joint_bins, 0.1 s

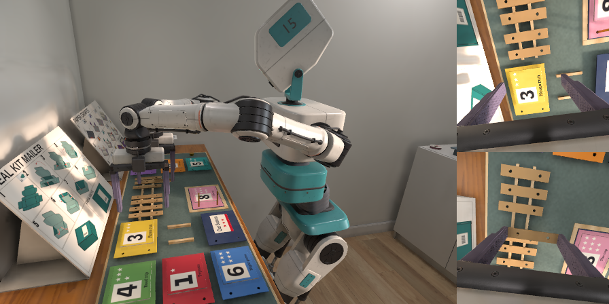R joints 95 4 -85 56 -89 98 -39, 559 -20 73, 1 0 -100, -100 -3 -1, 105. L joints 114 21 -119 61 -61 84 125, 586 186 92, 0 0 -100, -100 -3 0, 117. Torso joints 306. Base. Camera 503 885 505, -21 -91 -35, -98 21 3

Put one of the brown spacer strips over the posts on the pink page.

129 134 131 152 132 130 146 196 128 128 128 128 128 128 128 233 128 128 128 128
